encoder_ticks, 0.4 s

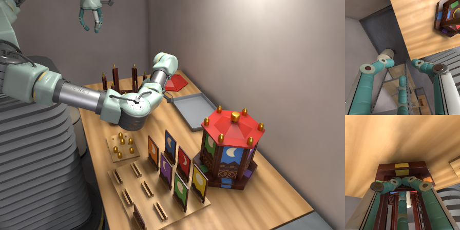R joints 66 37 -64 86 -124 116 7, 494 -164 58, -24 35 -91, -97 -5 24, 6, tips 0 -10 147, 9 2 146, -12 8 148. L joints 114 45 -93 107 -111 122 -69, 450 221 283, 0 0 -100, 0 -100 0, 43, tips 0 30 147, 25 -15 147, -25 -15 147. Torso joints 352. Base. Camera 60 -1008 713, 46 66 -60, 83 -55 4
2797,2470,1316,3029,641,3363,2131,6,0,-10,147,9,2,146,-12,8,148,3349,2557,988,3264,781,3433,1267,43,0,30,147,25,-15,147,-25,-15,147,352,0,0,2048

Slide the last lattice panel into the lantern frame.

2797,2470,1317,3029,641,3362,2131,18,0,-17,147,14,7,146,-15,9,147,3349,2557,988,3264,781,3433,1267,44,0,30,147,26,-15,147,-26,-15,147,352,0,0,2048
